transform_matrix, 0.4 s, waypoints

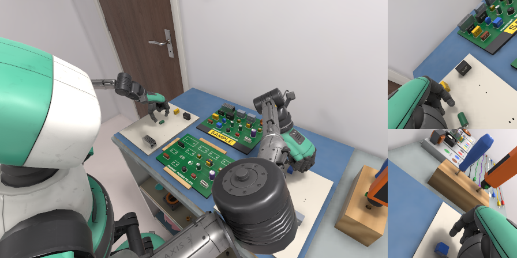R 670 -92 59, 0 0 -100, 32 -95 0, 21, tips 15 21 124, 15 71 125, 7 44 74, -10 40 66, -21 39 59. L 409 384 60, -2 4 -100, -98 -21 1, 24, tips 15 -20 124, 15 -74 125, 7 -44 74, -10 -41 66, -21 -39 60. Base. Camera 269 -311 551, 29 71 -64, 88 -46 -10
right matrix: 0.949 0.315 -0.001 0.670 0.315 -0.949 -0.005 -0.092 -0.002 0.004 -1.000 0.059; gripper: 0.021; thumb: 0.015 0.021 0.124; index: 0.015 0.071 0.125; middle: 0.007 0.044 0.074; ring: -0.010 0.040 0.066; little: -0.021 0.039 0.059
left matrix: 0.212 -0.977 -0.018 0.409 -0.976 -0.213 0.039 0.384 -0.041 0.009 -0.999 0.060; gripper: 0.024; thumb: 0.015 -0.020 0.124; index: 0.015 -0.074 0.125; middle: 0.007 -0.044 0.074; ring: -0.010 -0.041 0.066; little: -0.021 -0.039 0.060
base: 0.000 0.000 0.000

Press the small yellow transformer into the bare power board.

right matrix: 0.946 0.323 0.000 0.674 0.323 -0.946 -0.005 -0.120 -0.001 0.004 -1.000 0.059; gripper: 0.022; thumb: 0.015 0.021 0.125; middle: 0.007 0.044 0.073; ring: -0.010 0.040 0.065
left matrix: 0.235 -0.972 -0.018 0.438 -0.972 -0.235 0.027 0.370 -0.030 0.011 -0.999 0.059; little: -0.021 -0.039 0.059
base: -0.008 -0.007 0.045
